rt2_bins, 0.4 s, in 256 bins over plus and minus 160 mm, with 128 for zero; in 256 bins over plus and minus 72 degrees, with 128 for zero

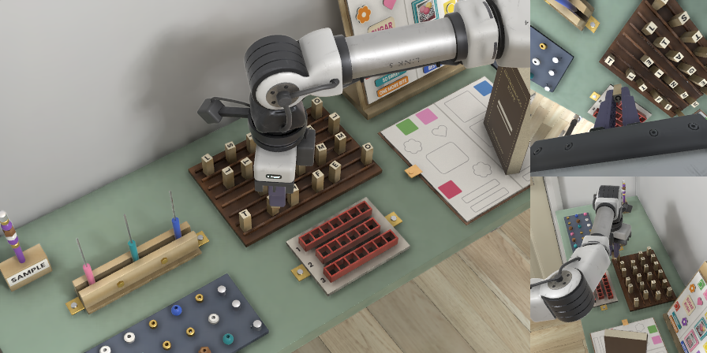R 760 111 842, 1 0 -100, 68 -74 1, 11. Camera 247 573 1769, 46 -40 -79, -67 -74 -2

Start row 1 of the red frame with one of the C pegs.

0 97 119 122 128 128 183 239
